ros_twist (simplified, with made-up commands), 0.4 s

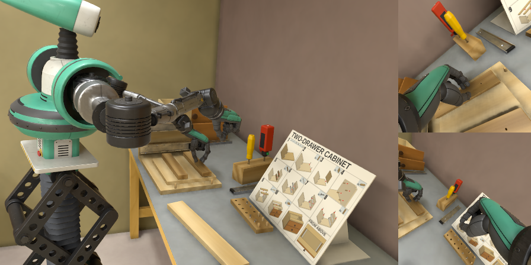R 442 -283 267, 22 21 -95, 95 17 26, 0, tips 14 40 123, 17 51 125, 6 44 68, -10 41 61, -21 41 55. L 528 -16 78, 0 -1 -100, -98 21 0, 12, tips 15 -33 125, 24 -60 125, 7 -60 126, -10 -40 66, -21 -39 60. Base. Camera -279 -1230 646, 52 80 -30, 84 -53 5

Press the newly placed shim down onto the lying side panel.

right_twist: {linear: {x: 0.000, y: 0.000, z: 0.000}, angular: {x: 0.00, y: 0.00, z: 0.00}}
right_gripper: {position: 0.000}
right_thumb: {thumb_x: 0.000, thumb_y: 0.000, thumb_z: 0.000}
right_index: {index_x: 0.000, index_y: 0.000, index_z: 0.000}
right_middle: {middle_x: 0.000, middle_y: 0.000, middle_z: 0.000}
right_ring: {ring_x: 0.000, ring_y: 0.000, ring_z: 0.000}
right_little: {little_x: 0.000, little_y: 0.000, little_z: 0.000}
left_twist: {linear: {x: -0.002, y: -0.003, z: -0.044}, angular: {x: 0.00, y: 0.00, z: 0.00}}
left_gripper: {position: 0.012}
left_thumb: {thumb_x: 0.000, thumb_y: 0.000, thumb_z: 0.000}
left_index: {index_x: 0.000, index_y: 0.000, index_z: 0.000}
left_middle: {middle_x: 0.000, middle_y: 0.000, middle_z: 0.000}
left_ring: {ring_x: 0.000, ring_y: 0.000, ring_z: 0.000}
left_little: {little_x: 0.000, little_y: 0.000, little_z: 0.000}
cmd_vel: {linear: {x: 0.000, y: 0.000}, angular: {z: 0.000}}
